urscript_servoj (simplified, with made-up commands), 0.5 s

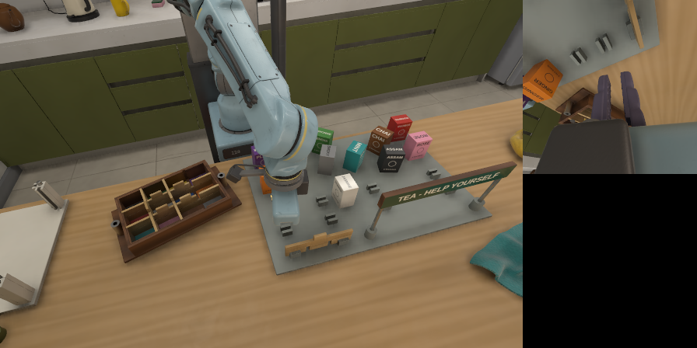R joints 21 35 32 94 -40 66 -76, 591 0 112, 0 -1 -100, 97 -24 0, 13. Torso joints 429. Base. Camera 899 -95 555, -68 13 -72, 24 97 -6
servoj([0.3664, 0.6139, 0.5531, 1.6486, -0.6984, 1.1592, -1.3309])
rq_move(209)
set_torso([0.429])
set_base([0.000, 0.000, 0.0000])

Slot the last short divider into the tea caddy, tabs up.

servoj([0.2318, 0.7476, 0.5699, 1.4842, -0.7812, 1.2186, -1.4611])
